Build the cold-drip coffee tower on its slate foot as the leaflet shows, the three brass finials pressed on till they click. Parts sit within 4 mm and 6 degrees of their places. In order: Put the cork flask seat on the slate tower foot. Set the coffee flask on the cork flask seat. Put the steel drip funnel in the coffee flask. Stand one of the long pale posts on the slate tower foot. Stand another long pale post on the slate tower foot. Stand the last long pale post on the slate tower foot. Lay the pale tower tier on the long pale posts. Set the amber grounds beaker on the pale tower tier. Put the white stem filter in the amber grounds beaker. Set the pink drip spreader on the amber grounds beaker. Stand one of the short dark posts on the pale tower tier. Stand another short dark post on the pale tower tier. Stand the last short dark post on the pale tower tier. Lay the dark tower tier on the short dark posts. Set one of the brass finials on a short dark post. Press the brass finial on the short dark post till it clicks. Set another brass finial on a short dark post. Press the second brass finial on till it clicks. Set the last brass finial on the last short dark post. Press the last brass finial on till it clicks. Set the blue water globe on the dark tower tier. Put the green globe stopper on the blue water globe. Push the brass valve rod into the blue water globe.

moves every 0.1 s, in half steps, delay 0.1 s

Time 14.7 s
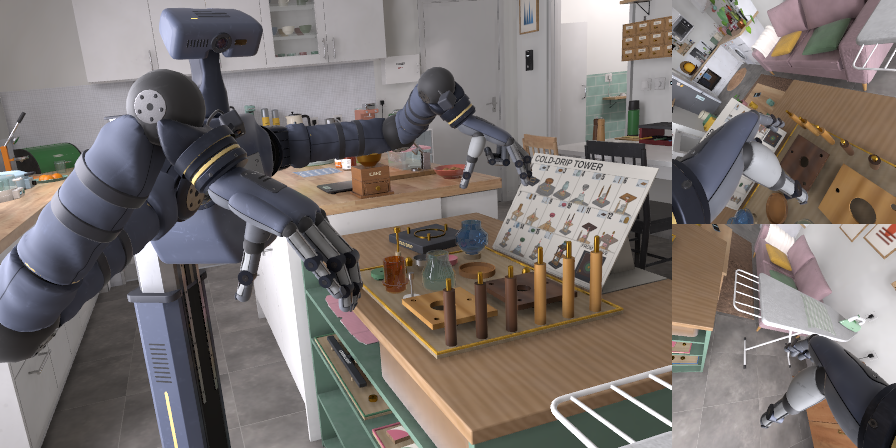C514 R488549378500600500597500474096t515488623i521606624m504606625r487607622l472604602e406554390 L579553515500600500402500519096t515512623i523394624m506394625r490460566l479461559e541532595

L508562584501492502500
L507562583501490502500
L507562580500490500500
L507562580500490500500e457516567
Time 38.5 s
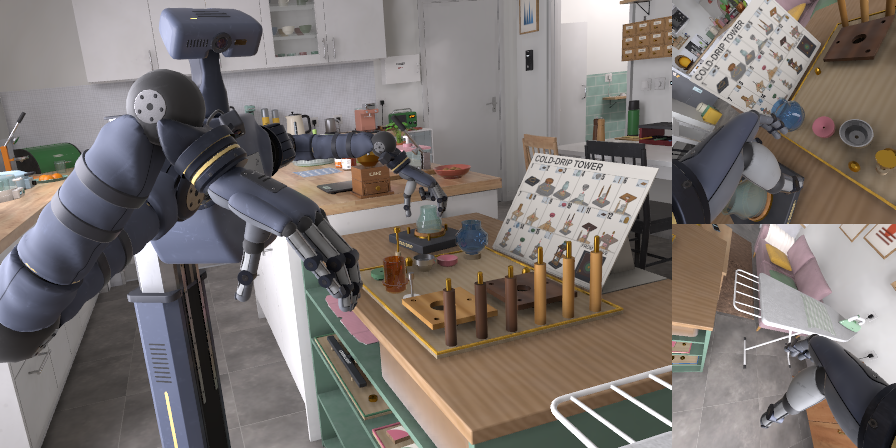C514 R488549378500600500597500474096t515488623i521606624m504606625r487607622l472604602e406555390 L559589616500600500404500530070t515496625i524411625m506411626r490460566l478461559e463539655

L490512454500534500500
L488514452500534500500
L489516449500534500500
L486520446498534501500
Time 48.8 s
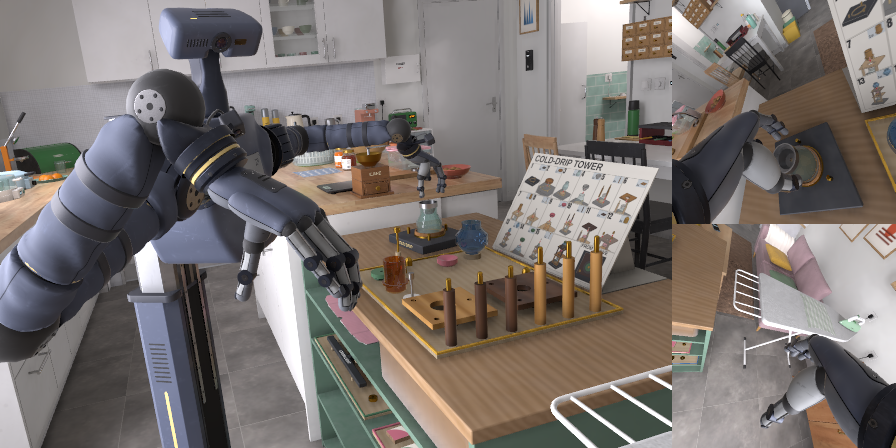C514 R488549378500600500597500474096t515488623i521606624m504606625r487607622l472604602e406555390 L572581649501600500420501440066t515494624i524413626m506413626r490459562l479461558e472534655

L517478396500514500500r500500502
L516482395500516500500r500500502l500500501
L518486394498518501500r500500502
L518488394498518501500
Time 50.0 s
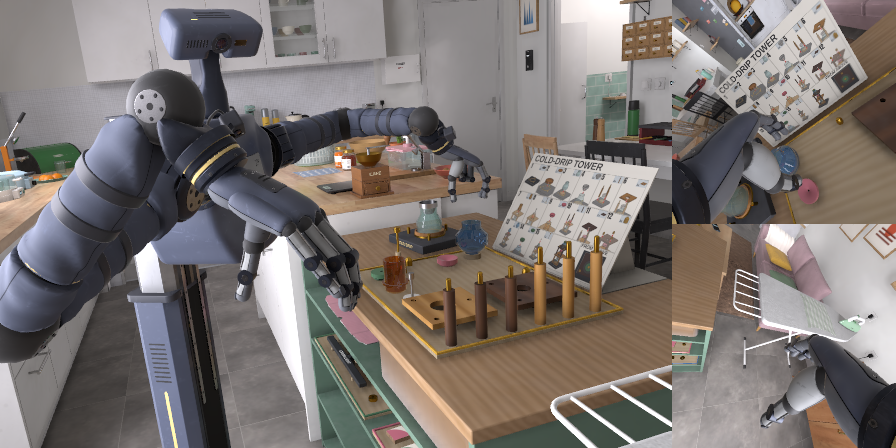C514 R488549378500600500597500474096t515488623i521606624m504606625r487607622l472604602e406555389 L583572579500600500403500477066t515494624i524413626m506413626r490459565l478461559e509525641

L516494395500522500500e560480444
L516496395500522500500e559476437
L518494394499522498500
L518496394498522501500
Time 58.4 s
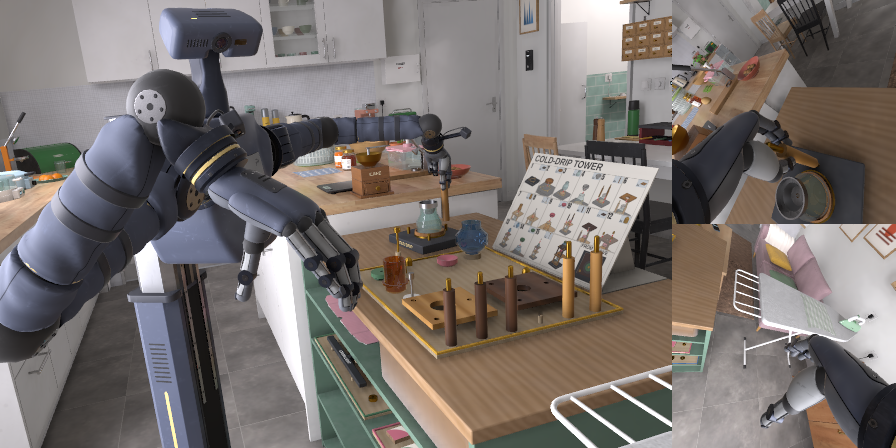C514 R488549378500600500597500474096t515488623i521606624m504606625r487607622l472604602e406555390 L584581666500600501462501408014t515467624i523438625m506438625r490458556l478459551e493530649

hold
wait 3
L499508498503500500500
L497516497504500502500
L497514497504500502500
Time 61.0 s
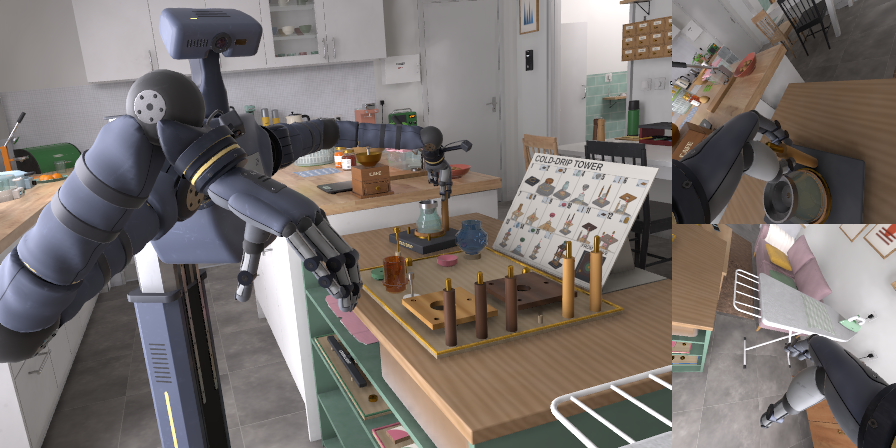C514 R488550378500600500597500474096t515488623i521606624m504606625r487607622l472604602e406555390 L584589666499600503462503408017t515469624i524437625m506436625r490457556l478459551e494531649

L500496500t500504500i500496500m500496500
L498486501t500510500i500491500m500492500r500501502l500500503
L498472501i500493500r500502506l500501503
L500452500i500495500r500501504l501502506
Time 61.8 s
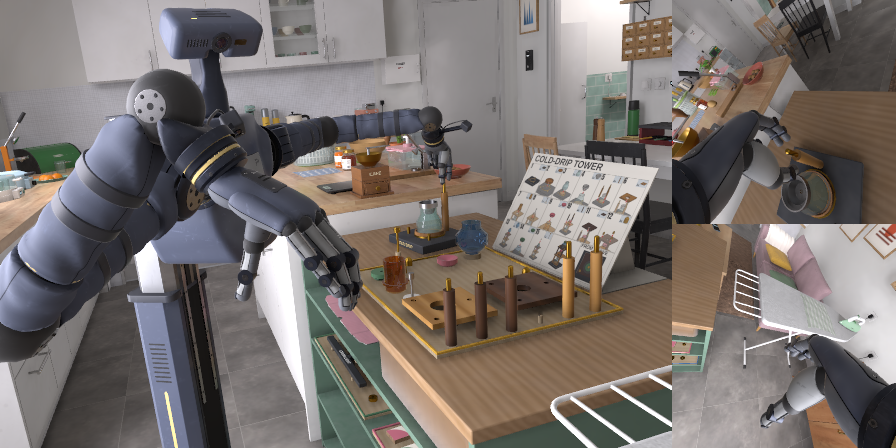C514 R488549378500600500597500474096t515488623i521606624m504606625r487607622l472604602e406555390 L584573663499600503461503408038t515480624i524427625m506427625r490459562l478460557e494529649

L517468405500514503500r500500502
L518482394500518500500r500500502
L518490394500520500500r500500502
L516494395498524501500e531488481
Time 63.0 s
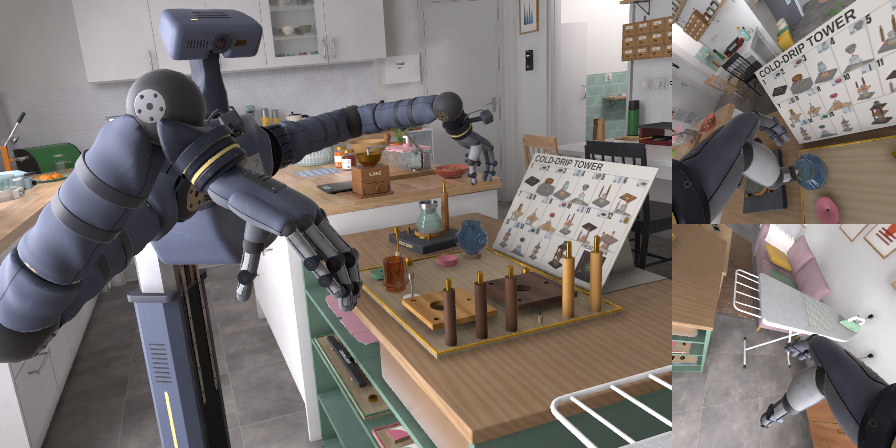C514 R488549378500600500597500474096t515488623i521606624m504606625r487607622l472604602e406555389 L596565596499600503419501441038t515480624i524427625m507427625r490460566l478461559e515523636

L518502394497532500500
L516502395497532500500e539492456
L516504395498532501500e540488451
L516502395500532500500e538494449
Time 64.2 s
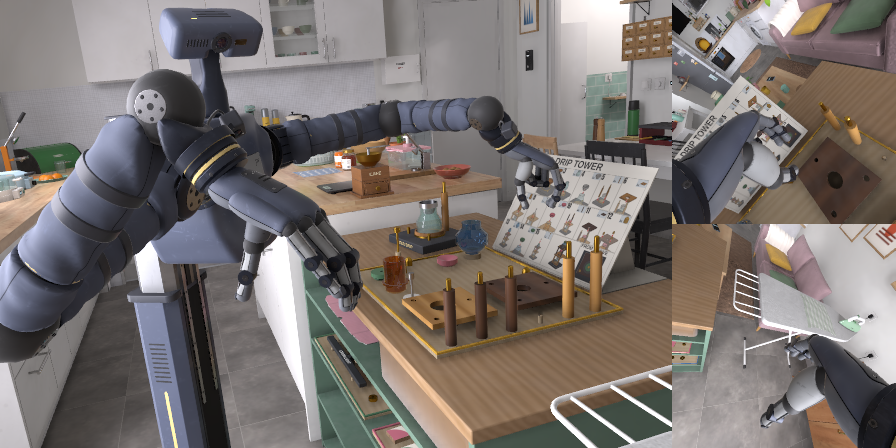C514 R488549378500600500597500474096t515488623i521606624m504606625r487607622l472604602e406555390 L607569526500600502400500504038t515480624i524427625m507427625r490460566l478461559e540522598

L516516401499518498500
L515518412499514498500
L510520428499510498500
L507520455499506498500
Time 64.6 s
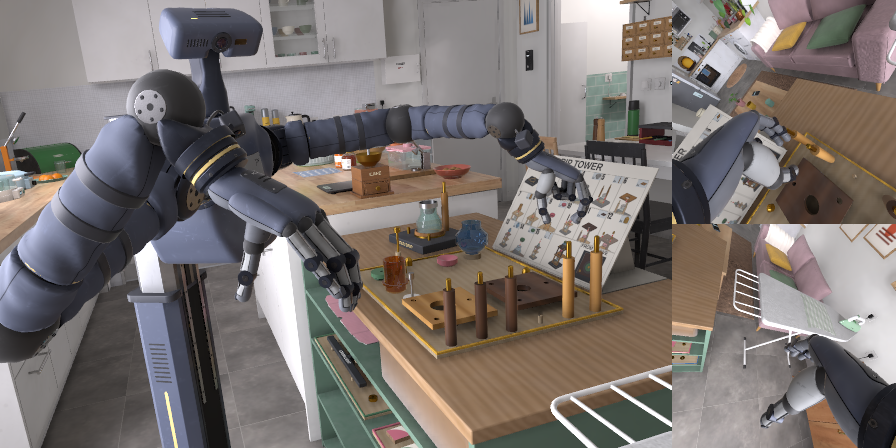C514 R488550378500600500597500474096t515488623i521606624m504606625r487607622l472604602e406555390 L611572505499600501402499517038t515480624i524427625m507427625r490460566l478461559e544524581

L503518476
L502510493
L502502499
L500500500
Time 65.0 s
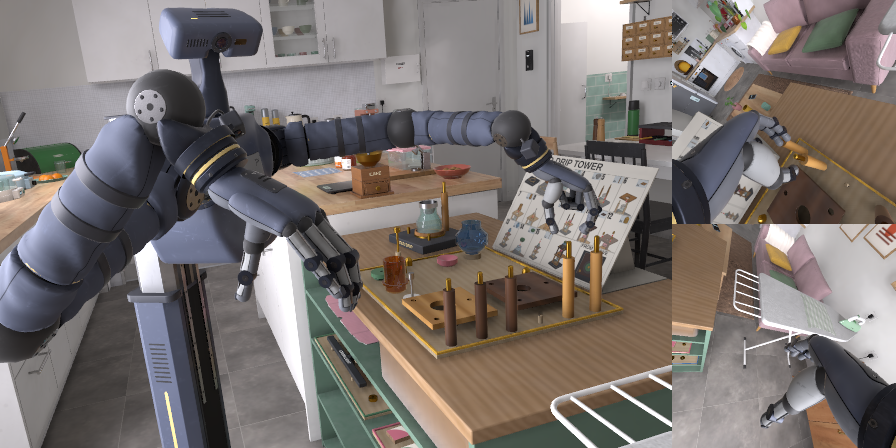C514 R488549378500600500597500474096t515488623i521606624m504606625r487607622l472604602e406555390 L612575500500600500402500519038t515480624i524427625m507427625r490460566l478461559e544527574

hold
hold
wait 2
L501508502e500498500
L500520500e500504500
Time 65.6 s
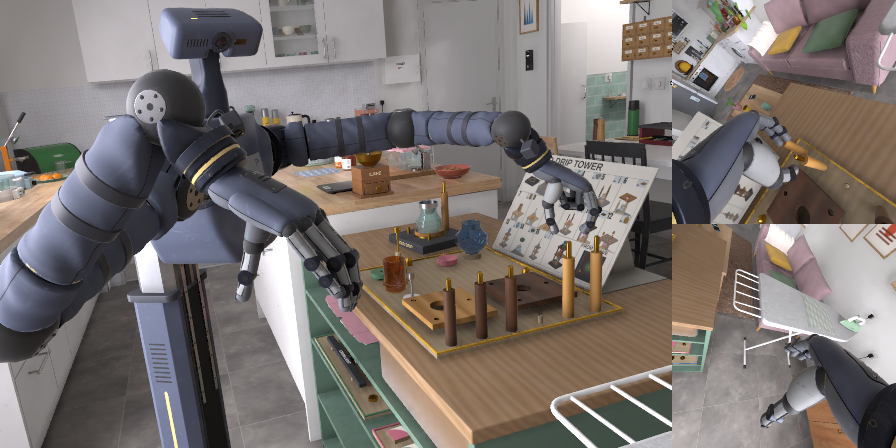C514 R488549378500600500597500474096t515488623i521606624m504606625r487607622l472604602e406555390 L612575500500600500402500519038t515480624i524427625m507427625r490460566l478461559e544527574

L500538500e500512500
L498554501
L500560500
L500558500
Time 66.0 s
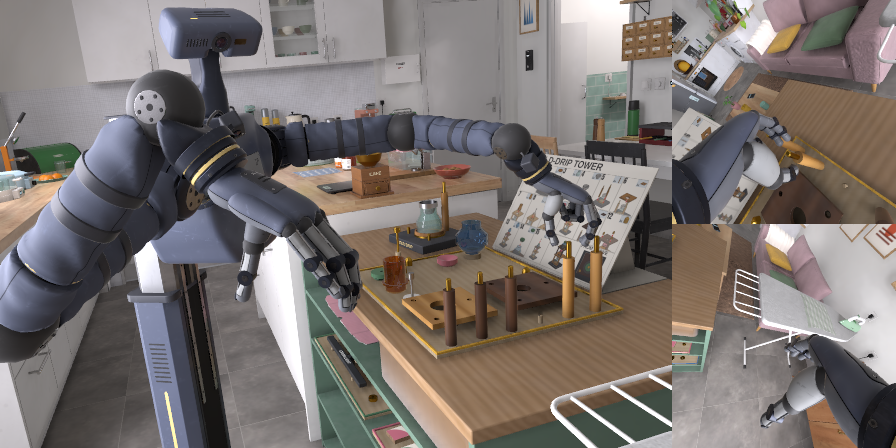C514 R488550378500600500597500474096t515488623i521606624m504606625r487607622l472604602e406555390 L612583500500600500402500519038t515480624i524427625m507427625r490460566l478461559e545529574

L500544500
L500528503
L498514501
hold
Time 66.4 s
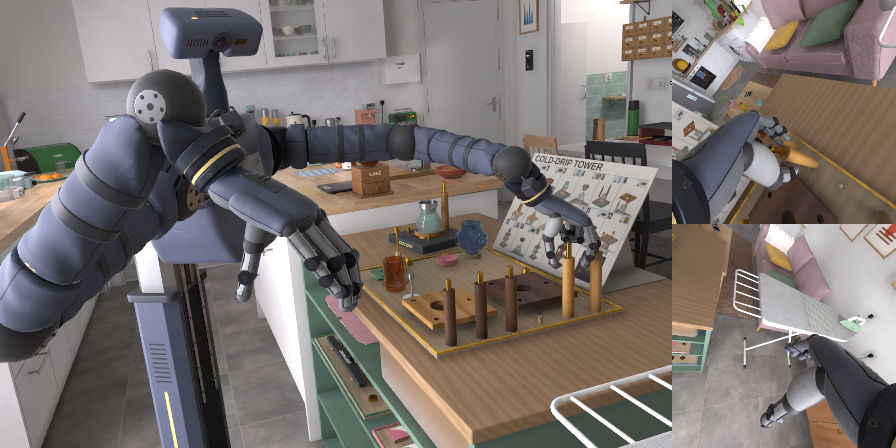C514 R488550378500600500597500474096t515488623i521606624m504606625r487607622l472604602e406555390 L612593500500600500402500519038t515480624i524427625m507427625r490460566l478461559e544534573

hold
Lt500496500i500504500m500504500
Lt500488500i500511500m500512500
Lt500488500i500511500m500512500
Lt500497500i500503500m500502500
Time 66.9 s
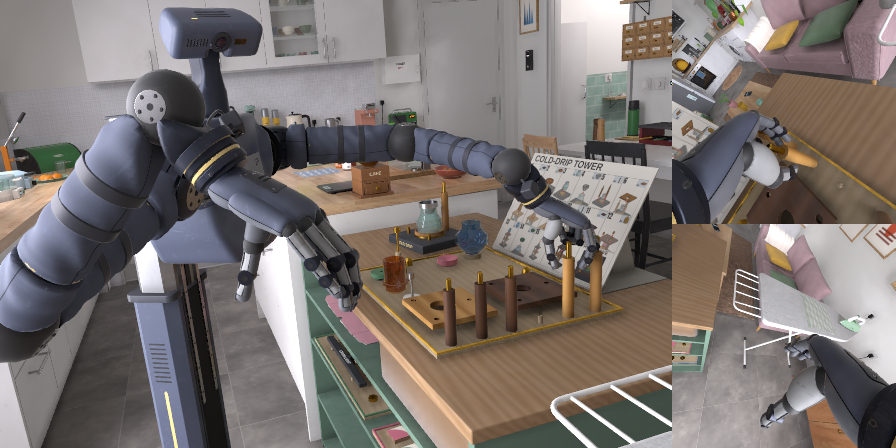C514 R488550378500600500597500474096t515488623i521606624m504606625r487607622l472604602e406555390 L611593500500600500402500519030t515476624i524431625m507431625r490460566l478461559e544535574

Lt500495498i500503499m500502499r500500499
Lt501489497i499505499m499505498r500500497l501500498
L500498500t502483495i499509498m499509497
L500488500r500500497l501499497
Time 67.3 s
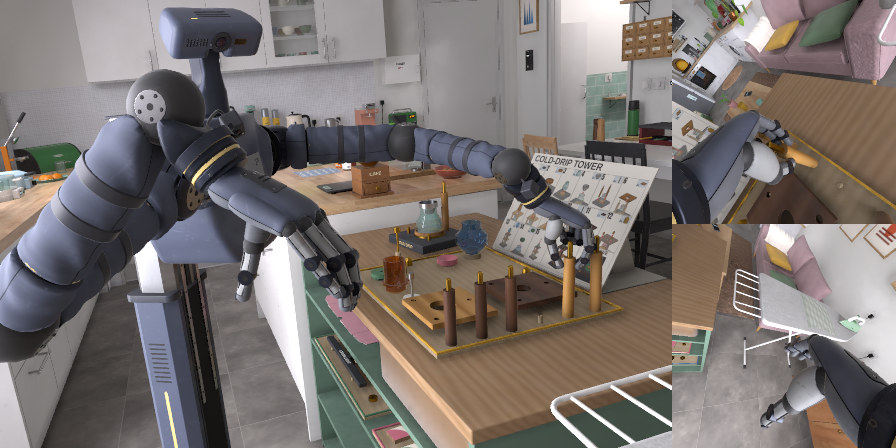C514 R488549378500600500597500474096t515488623i521606624m504606625r487607622l472604602e406555390 L611593500500600500402500519016t515468624i524437625m506437625r490460565l478461559e544535574

L501474502i499509497r500500497
L498454510t501485495m500507497l500500498
L492440522500498500500r500500497l500500498
L483438548500496500500l500500498e497460552
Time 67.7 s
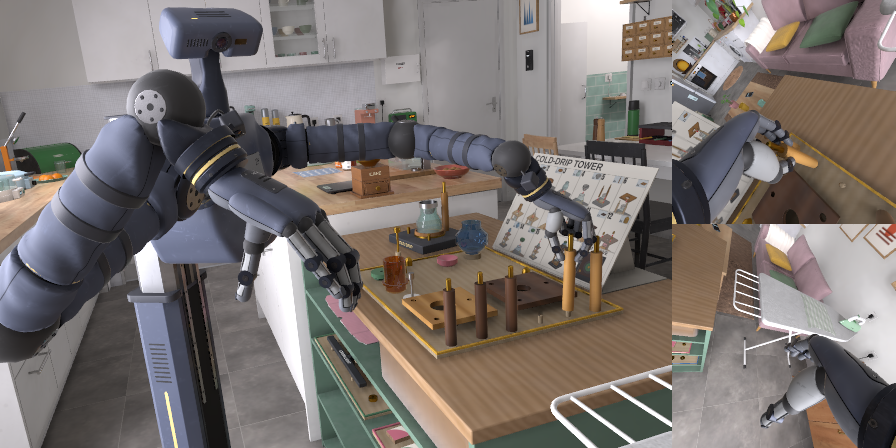C514 R488550378500600500597500474096t515488623i521606624m504606625r487607622l472604602e406555390 L611588501500600500402500519014t515467624i524438625m506438625r490460561l479460556e545532575

L475444573500492500500
L471452590500490500500r500499497l500499498
L468458595501488502500
L466464596500486503500
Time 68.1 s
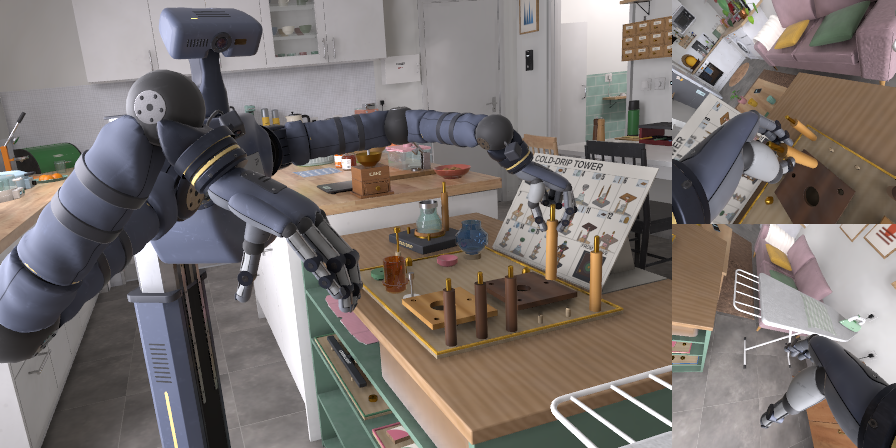C514 R488550378500600500597500474096t515488623i521606624m504606625r487607622l472604602e406555390 L607576515501600500401501514014t515467624i524438625m506438625r490460559l478459553e543525590

L466466596500484503500r500499499l500499498e470484583
L468468598501484502500e463482583
L468470598500484500500e461486578
L466472599501482502500r499499499e457492576
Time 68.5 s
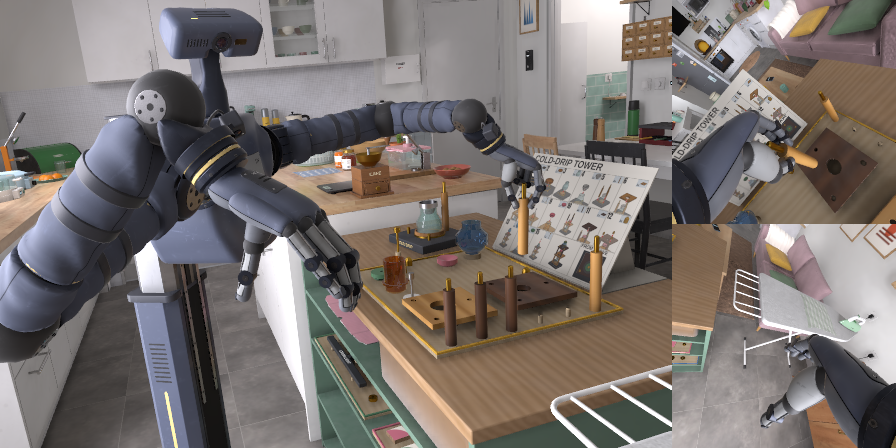C514 R488550378500600500597500474096t515488623i521606624m504606625r487607622l472604602e406555390 L599568536501600500400501503014t515467624i524438625m506438625r490459557l478458551e536522609

L467472601501480502500e454494570
L467474601501480502500e450496568
L466476599501480502500
L468474598500480500500
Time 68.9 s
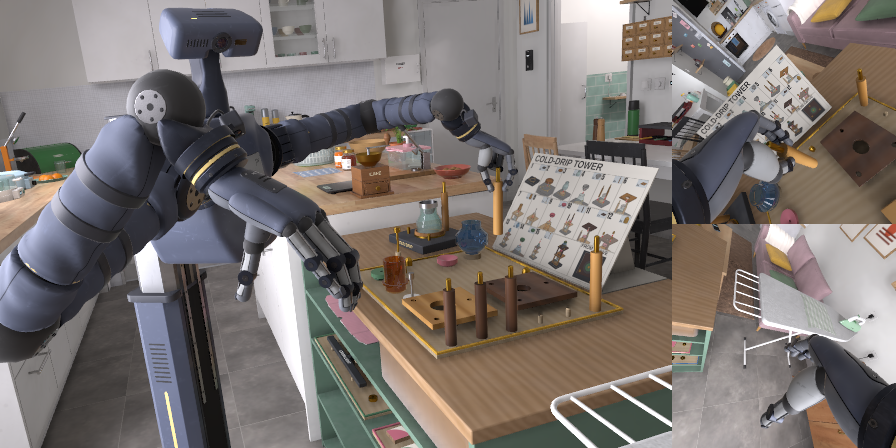C514 R488549378500600500597500474096t515488623i521606624m504606625r487607622l472604602e406555390 L592562558501600500401501488014t515467624i524438625m506438625r490458556l478458551e526520625

L468476598500480500500
L466476599501478502500
L466476599501478502500
L466476599501480502500
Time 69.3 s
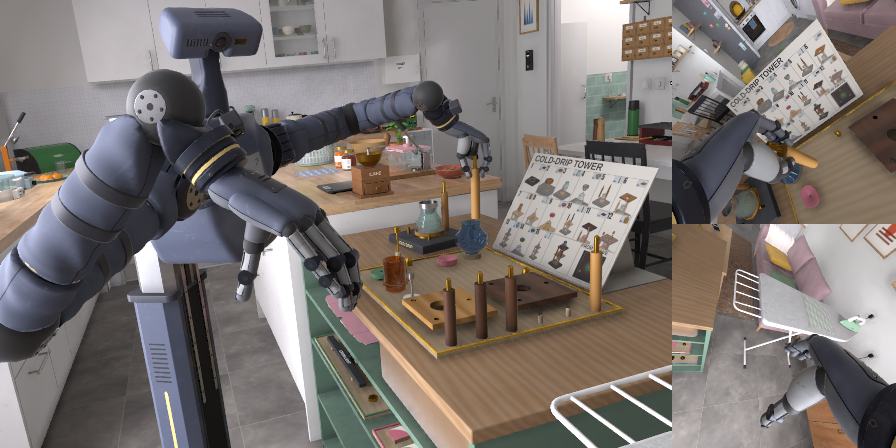C514 R488549378500600500597500474096t515488623i521606624m504606625r487607622l472604602e406555390 L585557579501600500404501473014t515467624i524438625m506438625r489458556l478458551e513522637

L466476599501480502500
L467478601500478500500
L469480600500478500500
L467482601501480502500
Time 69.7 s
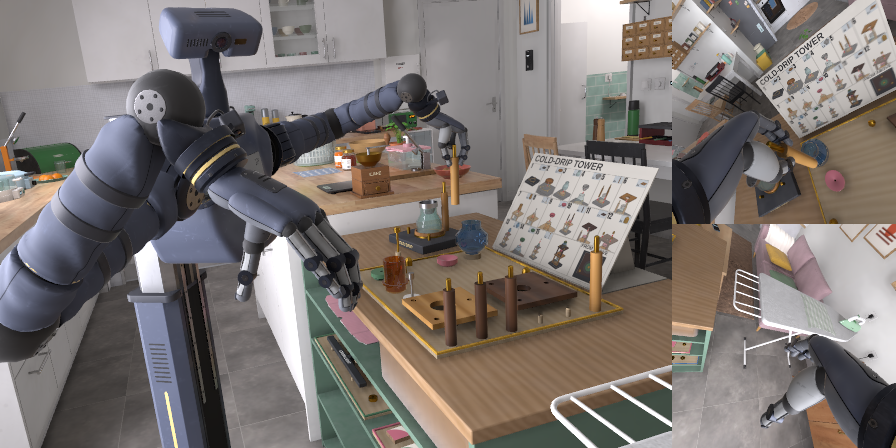C514 R488549378500600500597500474096t515488623i521606624m504606625r487607622l472604602e406555390 L577552601501600500409501458014t515467624i524438625m506438625r489458556l478458551e499525646

L466484599501482502500
L466490599500482500500
L467494601500480500500
L466502602500482500500e443526514
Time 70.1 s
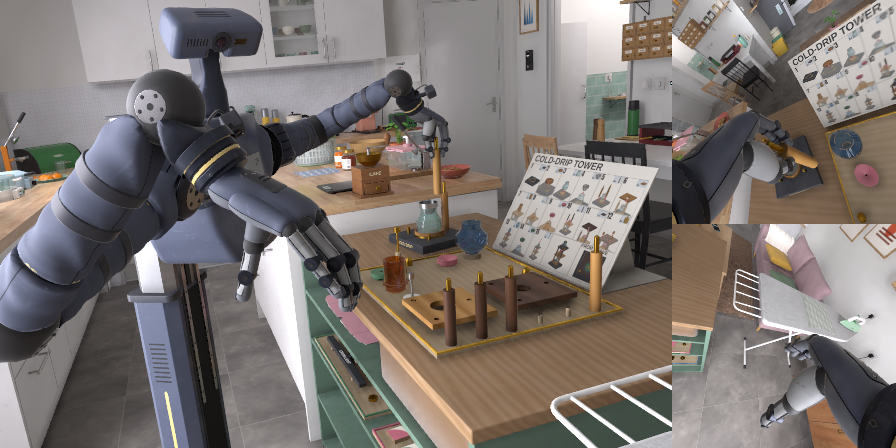C514 R488549378500600500597500474096t515488623i521606624m504606625r487607622l472604602e406555390 L570549623500600500416500446014t515467624i524438625m506438625r489458556l478458551e486529652

L466508602500484500500e445528510
L466518599501484502500e447528508
L468528595501486502500
L471546590500488500500
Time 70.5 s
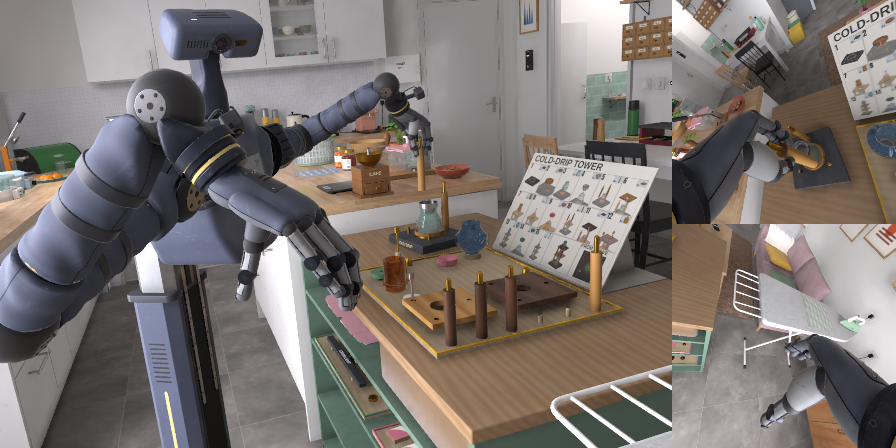C514 R488549378500600500597500474096t515488623i521606624m504606625r487607622l472604602e406555389 L562550645500600500424500435014t515467624i524438625m506438625r489458556l478458551e474535654

L472560581502488499500
L477574566502492499500
L484584550502494499500e459520498
L489582530
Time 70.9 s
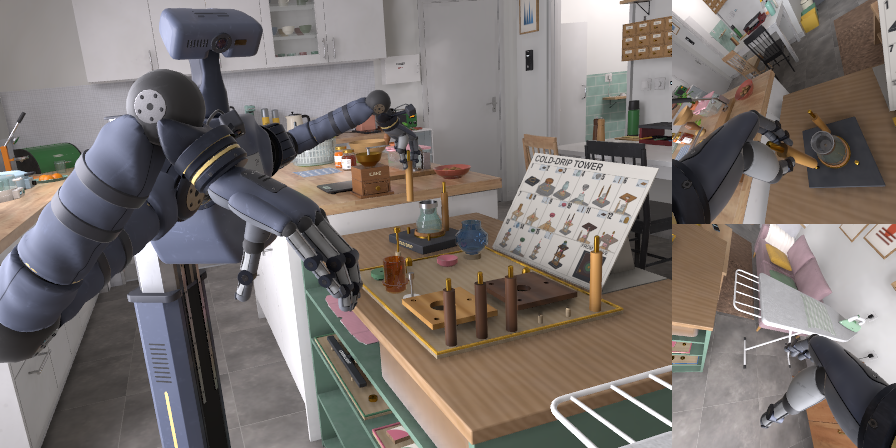C514 R488549378500600500597500474096t515488623i521606624m504606625r487607622l472604602e406555390 L556563662500600500429500429014t515467624i524438625m506438625r489458556l478458551e462539655

L494570515500500500500
L497552505
L497534503i498509497m500506498r500499500
L500516500
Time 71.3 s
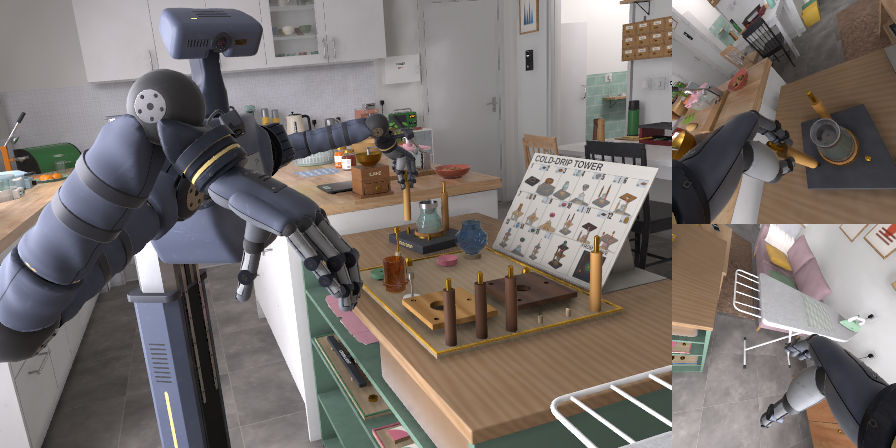C514 R488549378500600500597500474096t515488623i521606624m504606625r487607622l472604602e406555390 L554579667500600500430500428014t515467624i524438625m506438625r489458556l478458551e457541655

hold
hold
hold
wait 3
L497506500503500497500
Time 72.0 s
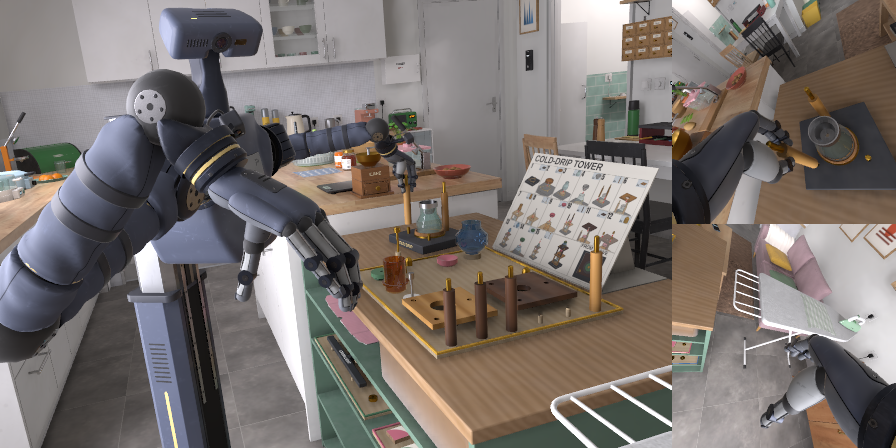C514 R488549378500600500597500474096t515488623i521606624m504606625r487607622l472604602e406555390 L554581667500600500430500428014t515467624i524438625m506438625r490457556l478458551e456541655

L496512498505500496500
L496514498
L497510500502500499500
L500508500
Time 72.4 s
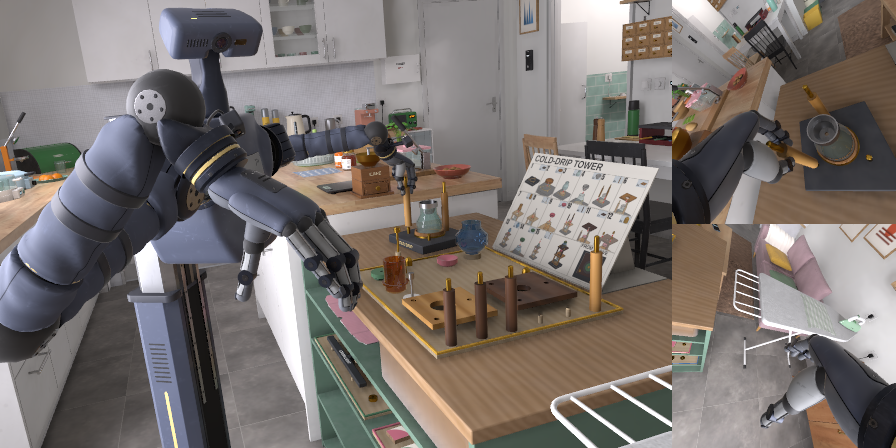C514 R488549378500600500597500474096t515488623i521606624m504606625r487607622l472604602e406555390 L554583667502600502430503428014t515467624i524438625m506438625r490457556l478458551e455541654

L501508502
L500508500
L500510500
L500512500
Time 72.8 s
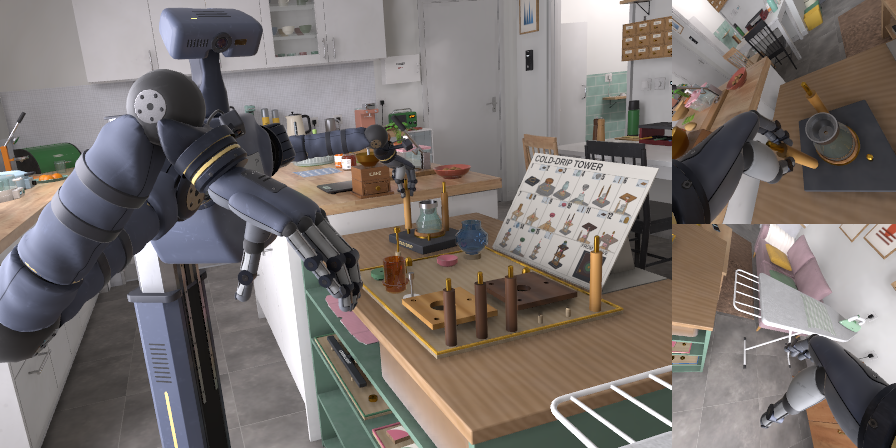C514 R488549378500600500597500474096t515488623i521606624m504606625r487607622l472604602e406555390 L554585667502600503430503429014t515467624i524438625m506438625r490457556l478458551e455541654

L500512500
L500514500
L500516500
L500512500
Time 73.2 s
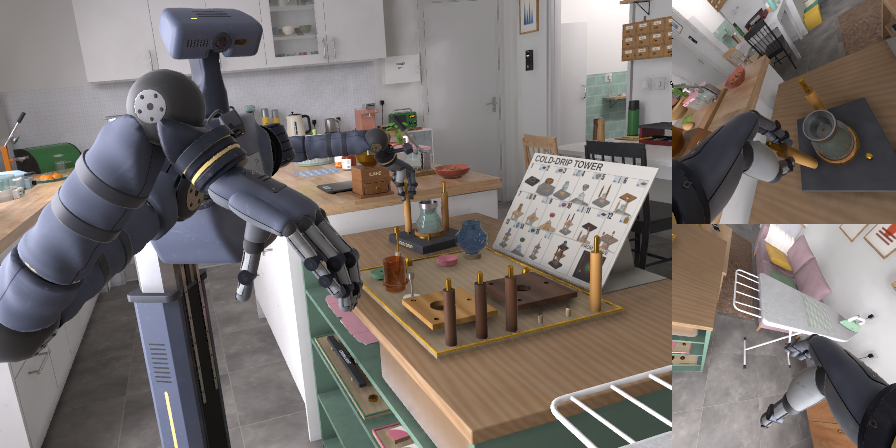C514 R488549378500600500597500474096t515488623i521606624m504606625r487607622l472604602e406555390 L554588667502600503430503429014t515467624i524438625m506438625r490457556l478458551e455541654

L500508500e502510499
Le502508499
hold
hold
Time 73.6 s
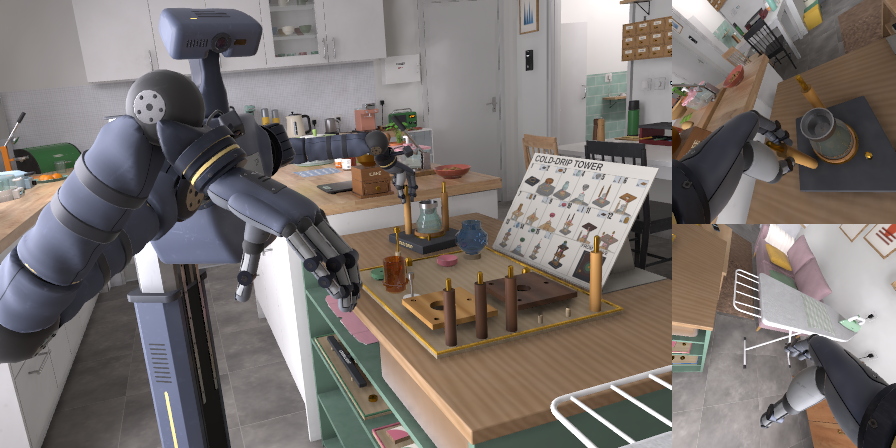C514 R488549378500600500597500474096t515488623i521606624m504606625r487607622l472604602e406555390 L554589667502600503430504429014t515467624i524438625m506438625r490457556l478458551e455542654

hold
L498502501t501493498i499505499m500503499
L498500501t500501500i500501500m500501500
L500498500t500501500i500499500m500498500
Lt500502500i500497500m500497500
L500498500t500503500i500496500m500496500
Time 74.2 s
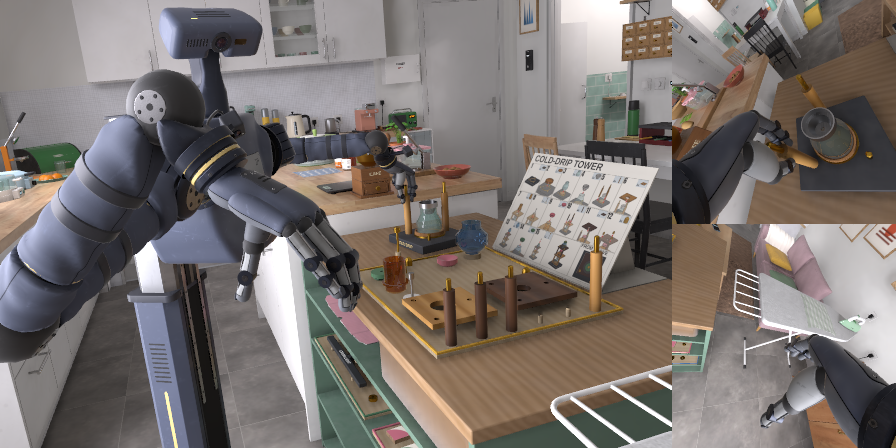C514 R488550378500600500597500474096t515488623i521606624m504606625r487607622l472604602e406555390 L554589667502600503430503429017t515469624i524438625m506437625r490457556l478458551e454542654

L500494500t500508500i500491500m500492500r500501502l500501501
L500486500t500509500i500492500m500492500r500500504l501503503
L500474500r500501503l500502504
L500454500r500502506l501501506
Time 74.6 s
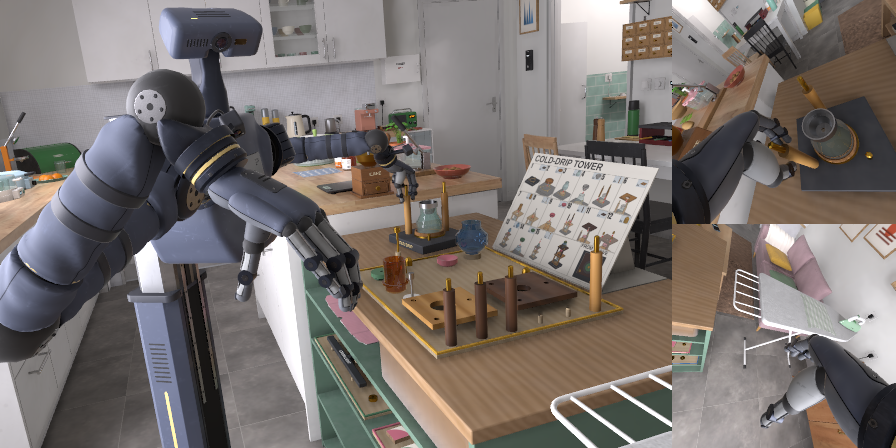C514 R488549378500600500597500474096t515488623i521606624m504606625r487607622l472604602e406555390 L554588667502600503430503429032t515476624i524429625m506429625r490458558l478459552e454542654

L502436496
L510426478r500500503l501500504
L519428458500502500500r500500502e538496502
L531448432501506502500r500500502
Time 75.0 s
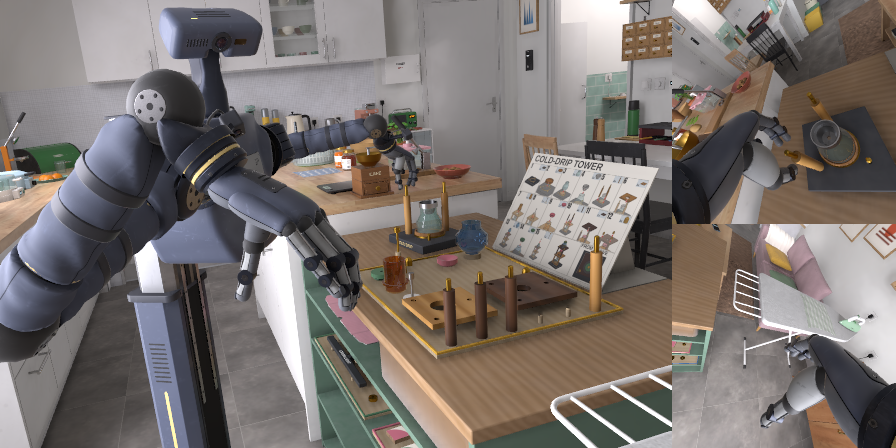C514 R488549378500600500597500474096t515488623i521606624m504606625r487607622l472604602e406555390 L555575665502600503430504429037t514479624i524427625m506427625r490459564l479460558e456540655

L539468412500512500500l500500501
L542482404498516501500
L544488403498516501500r500500501
L544492403500518500500
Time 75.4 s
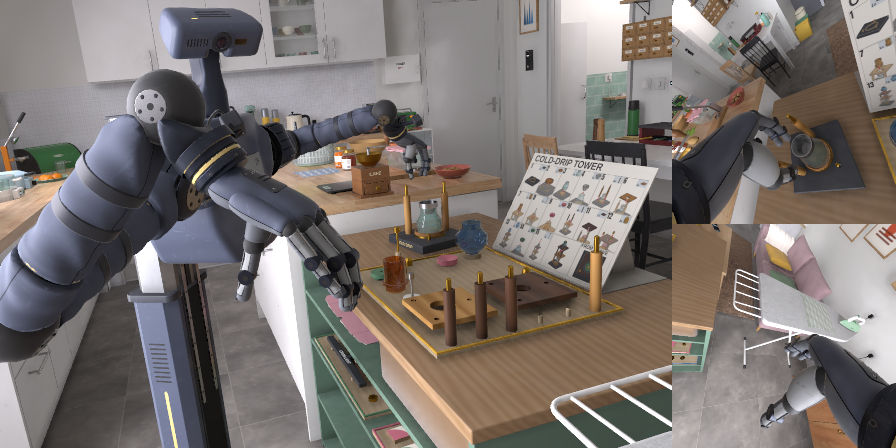C514 R488549378500600500597500474096t515488623i521606624m504606625r487607622l472604602e406555390 L563567648502600503425503434037t514479624i524427625m506427625r490460565l478461559e467537655

L542496401500520500500
L544496403498522501500
L544498403498522501500
L544498403498522501500
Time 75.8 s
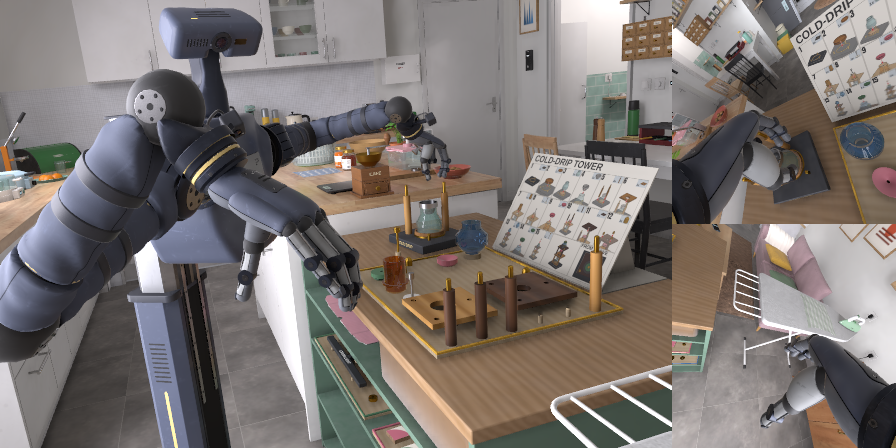C514 R488549378500600500597500474096t515488623i521606624m504606625r487607622l472604602e406555390 L572565627502600502416503446037t514479624i524427625m506427625r490460566l478460559e482532653

L542500401500524500500
L544500403500524500500
L544500403498526501500
L544502403498526501500e566478463
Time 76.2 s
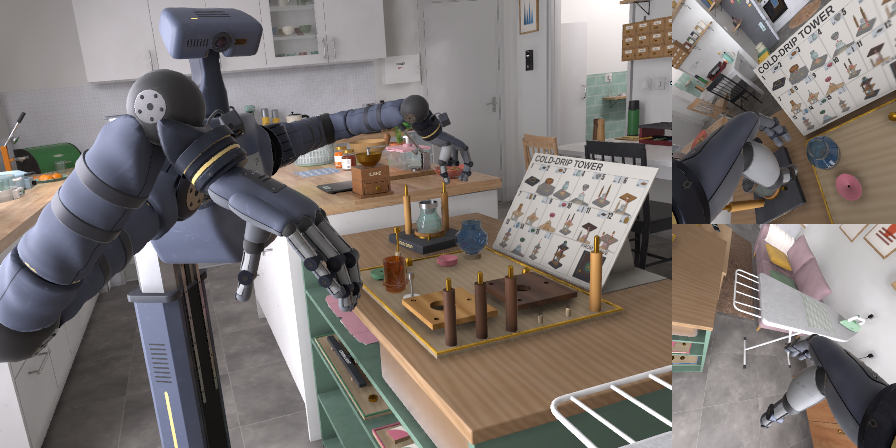C514 R488549378500600500597500474096t515488623i521606624m504606625r487607622l472604602e406555390 L582565605501600502408502461037t514479624i524427625m506427625r490460566l478460559e497527647

L544502403500526500500e563476460
L544500403499526498500e564476451
L541502403499526498500
L542502404500526500500
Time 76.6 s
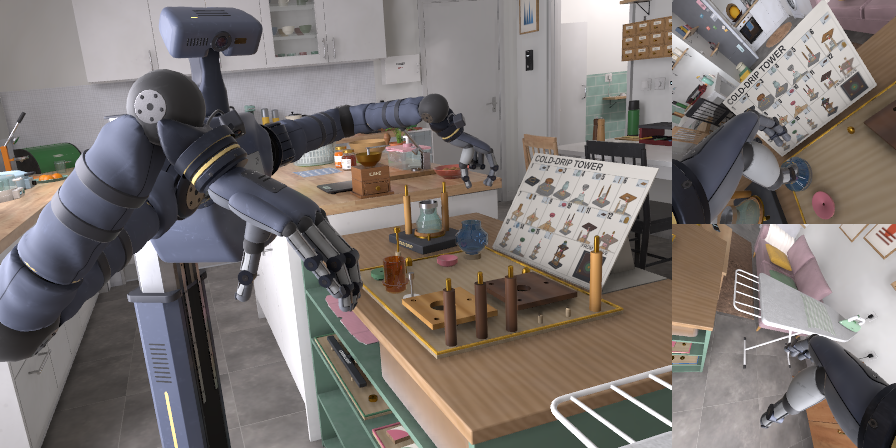C514 R488550378500600500597500474096t515488623i521606624m504606625r487607622l472604602e406555390 L592566584501600501402501481037t514479624i524427625m506427625r490460566l478460559e512522638

L544504403498526501500
L544504403498526501500
L542504401499524498500
L542504401499524498500
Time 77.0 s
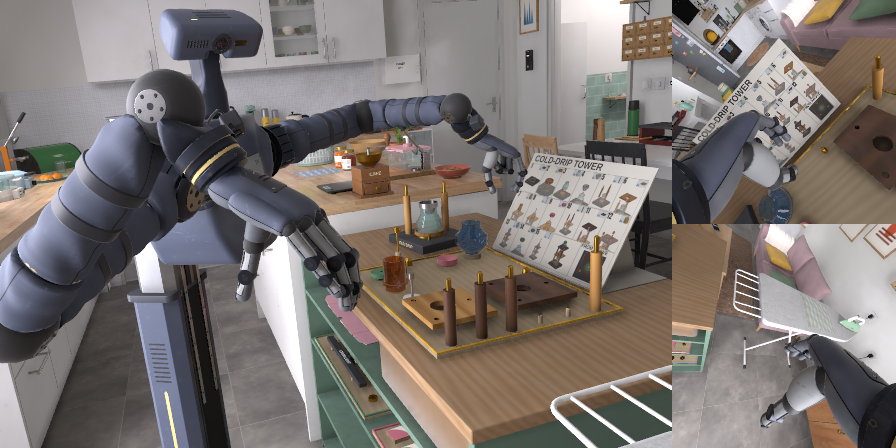C514 R488549378500600500597500474096t515488623i521606624m504606625r487607622l472604602e406555389 L601566563500600501400500500037t514479624i524427625m506427625r490460566l478460559e525520625

L542504404500524500500e548494423
L542506404500522500500e542498423
L544506403499520498500e538502418
L544510403499520498500e534508413
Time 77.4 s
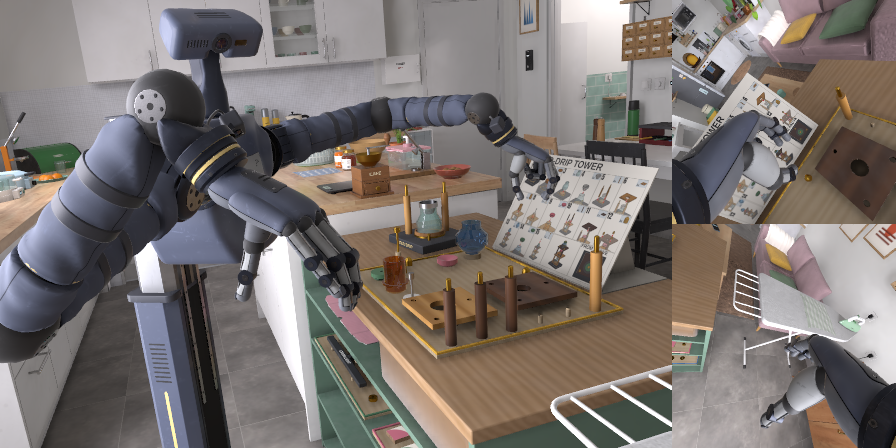C514 R488549378500600500597500474096t515488623i521606624m504606625r487607622l472604602e406555390 L611567541500600501402500518037t514479624i524427625m506427625r490460566l478460559e536519608

L543510406499518498500e532510405
L543512406499516498500
L540514408499514498500
L535518421500512500500
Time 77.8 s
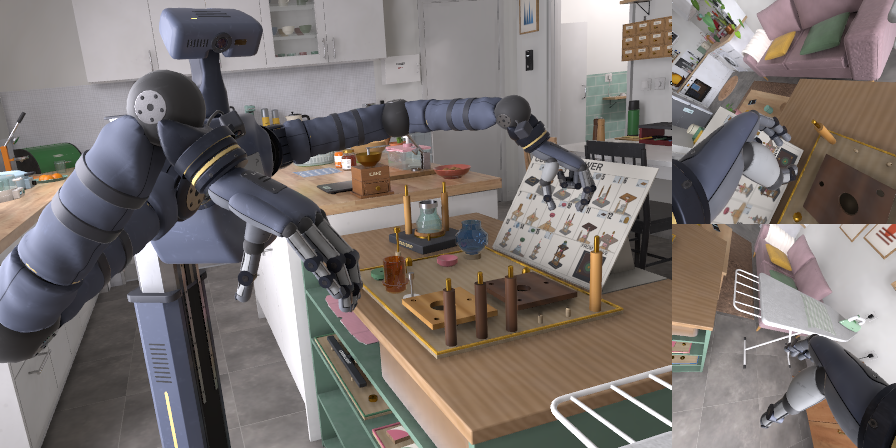C514 R488550378500600500597500474096t515488623i521606624m504606625r487607622l472604602e406555390 L620570520500600501405500531037t514479624i524427625m506427625r490460566l478460559e543522587

L530520436500508500500
L520520459
L512518480
L505512493
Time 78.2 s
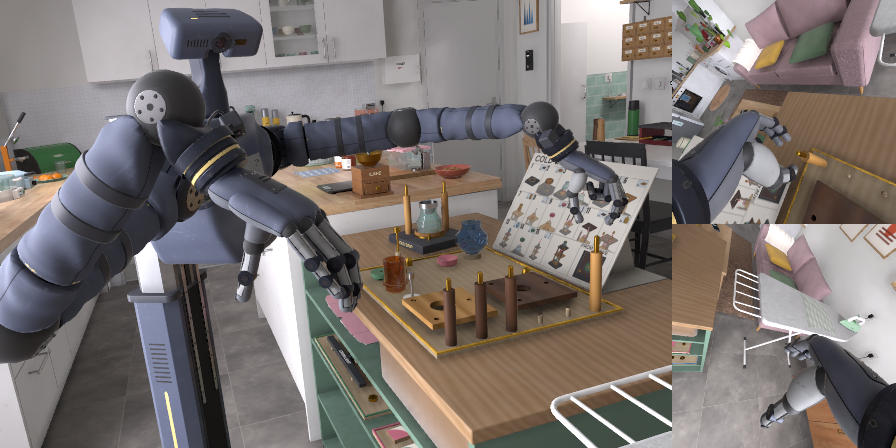C514 R488550378500600500597500474096t515488623i521606624m504606625r487607622l472604602e406555390 L627574506499600501407499538037t514479624i524427625m506427625r490460566l478460559e544526568

hold
hold
hold
hold
hold
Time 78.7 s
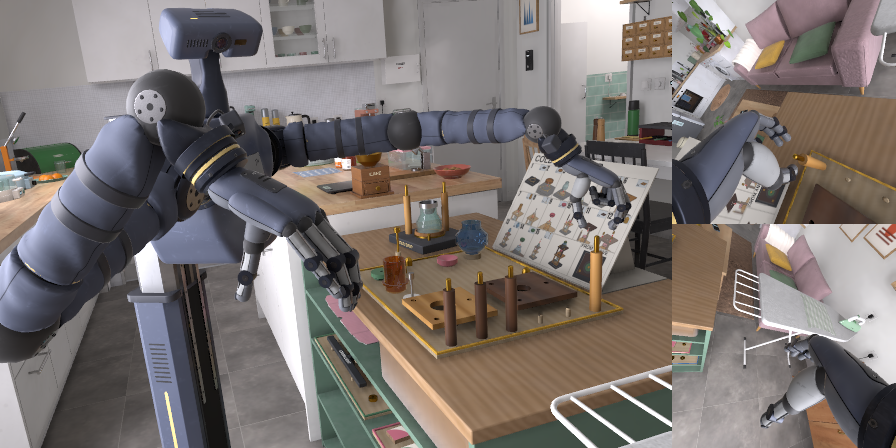C514 R488550378500600500597500474096t515488623i521606624m504606625r487607622l472604602e406555390 L627575505500600500407500537037t514479624i524427625m506427625r490460566l478460559e544527567

hold
L500508500499502498500
L500520500
L501538502
L501554502
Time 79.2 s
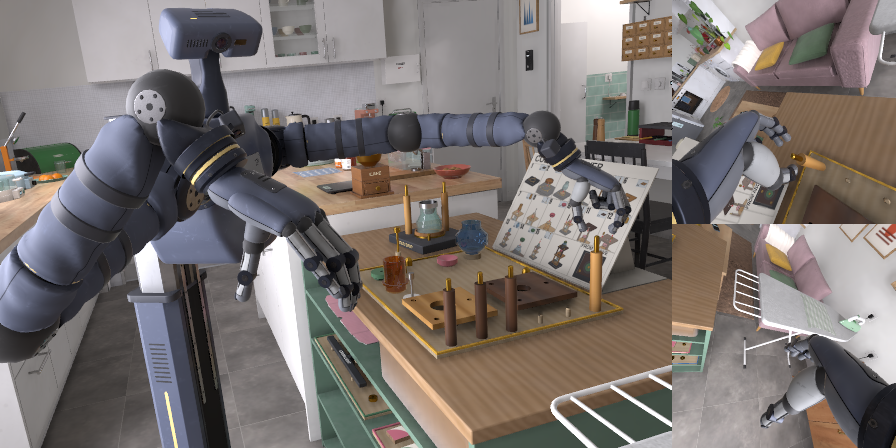C514 R488549378500600500597500474096t515488623i521606624m504606625r487607622l472604602e406555390 L627578505500600500408500538037t514479624i524427625m506427625r490460566l478460559e544528567

L500560500
L500558500e497522497
L500542500
L500526500
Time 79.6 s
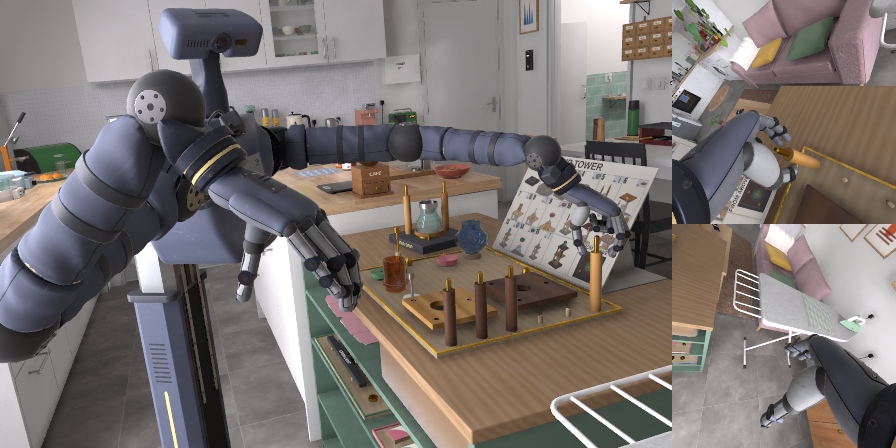C514 R488550378500600500597500474096t515488623i521606624m504606625r487607622l472604602e406555390 L628591505500600500408500538037t514479624i524427625m506427625r490460566l478460559e544534567

L500512500
hold
hold
L498500501t501497501i499504500m500504500
Lt501489501i499512500m500512500
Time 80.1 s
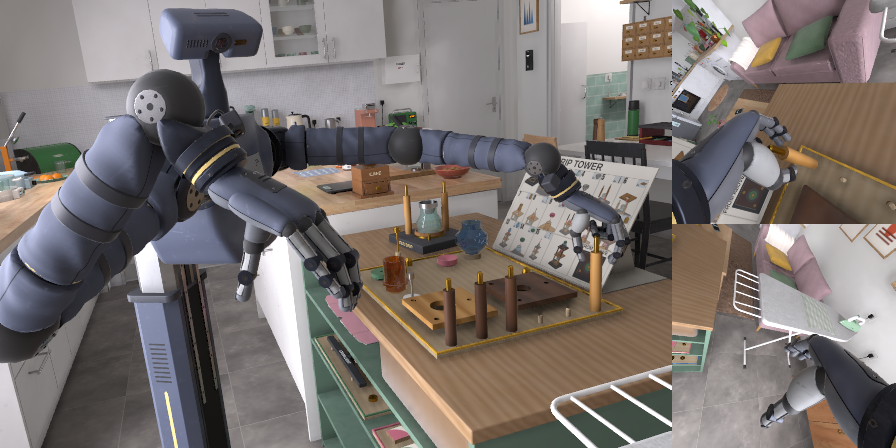C514 R488549378500600500597500474096t515488623i521606624m504606625r487607622l472604602e406555390 L628593505500600500408500538037t514479624i524427625m506427625r490460566l478460559e544536566

Li500512500
Lt500497500i500502500m500502500
Lt500494498i500503499m500503499r500500499l501500499
Lt501488496i499506498m500505498r500500497l500500498
